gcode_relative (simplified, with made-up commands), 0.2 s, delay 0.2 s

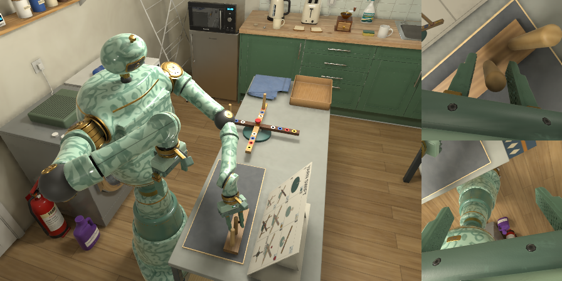R 370 -225 442, 0 0 -100, 0 -100 0, 110. L 516 -63 82, 32 -24 -91, -62 -78 -1, 40. Base. Camera 809 -682 1127, -41 64 -65, 86 52 -3

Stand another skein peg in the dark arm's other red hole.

G4 P0
